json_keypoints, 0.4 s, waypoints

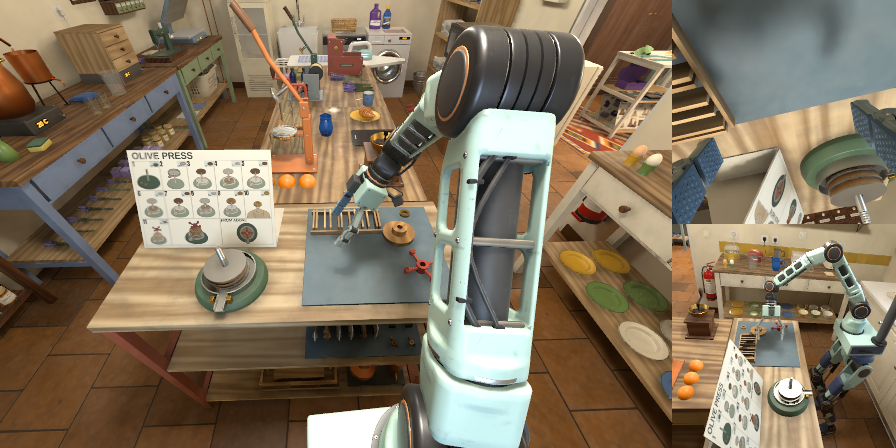R 540 74 123, 2 50 -87, -100 3 -1, 114. Base. Camera 2 127 657, 72 -6 -70, -9 -100 0
{"arm": {"points": [537.5, 14.3, 226.7, 606.8, 72.5, 123.2, 472.6, 76.2, 122.4]}, "base": [0.0, 0.0, 0.000]}

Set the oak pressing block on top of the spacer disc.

{"arm": {"points": [585.4, -90.0, 236.9, 652.6, -71.2, 118.4, 518.4, -70.6, 118.4]}}
